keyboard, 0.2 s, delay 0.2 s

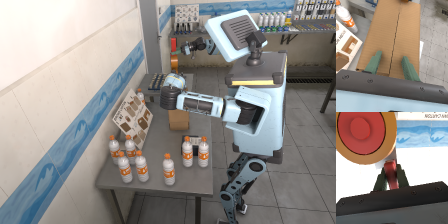R 0 526 1554, -97 24 2, 2 18 -98, 22. L 16 714 1326, -3 70 72, 100 0 4, 50. Base. Camera 1044, -4 56 83, 100 7 0

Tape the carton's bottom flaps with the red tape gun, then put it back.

R> s1 x21
